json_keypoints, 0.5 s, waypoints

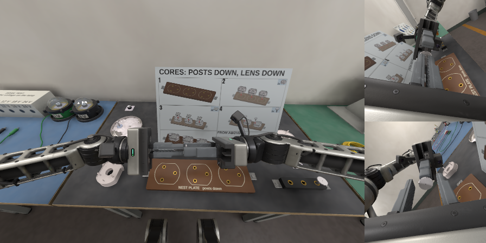R 285 -15 948, -1 100 0, 71 0 -71, 40. L 284 9 946, 0 -100 1, -71 0 -71, 5. Base. Head 0 46. Camera 121 0 1217, 70 0 -72, 0 -100 0
{"right": {"points": [285.4, -135.0, 948.7, 263.3, -15.1, 969.7, 306.0, -14.9, 927.2]}, "left": {"points": [284.6, 129.3, 945.5, 275.7, 9.2, 937.4, 293.2, 9.3, 955.0]}, "base": [0.0, 0.0, 0.000], "head": [0.001, 0.799]}

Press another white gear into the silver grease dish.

{"right": {"points": [285.2, -160.0, 948.3, 263.3, -40.2, 969.7, 306.1, -39.9, 927.2]}, "left": {"points": [290.6, 143.2, 948.8, 283.4, 23.6, 937.1, 297.5, 23.0, 951.3]}, "head": [-0.003, 0.791]}
